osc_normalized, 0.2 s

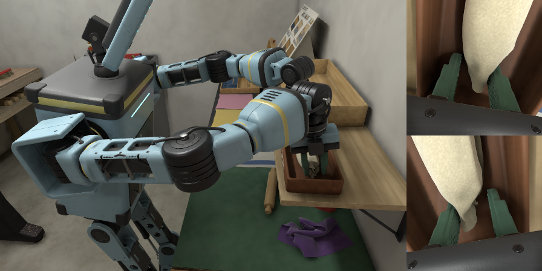R 613 -145 362, 17 0 -99, 99 -2 17, 32. L 614 35 363, 18 0 -98, -98 4 -18, 32. Base. Camera 437 -743 833, -16 84 -52, 99 13 -8

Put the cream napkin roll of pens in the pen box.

[-0.004, -0.005, 0.043, 0.000, 0.000, 0.000, 0.41, -0.006, 0.004, 0.043, 0.000, 0.000, 0.000, 0.42, 0.000, 0.000, 0.000]
